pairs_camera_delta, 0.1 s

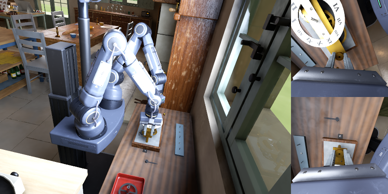R 15 195 968, -12 86 50, -99 -9 -8, 26. L 55 84 1169, -12 86 50, -71 -43 56, 26. Base. Camera 750, 12 -86 -50

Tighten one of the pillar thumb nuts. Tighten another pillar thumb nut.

R: position x=-1 y=+0 z=+1 rotation rx=-3.4 ry=+24.9 rz=+14.5 grip=-26 | L: position x=+0 y=+0 z=+0 rotation rx=-3.4 ry=+24.9 rz=+14.5 grip=-25 | base forward=+0 left=+0 turn_left=+0.0
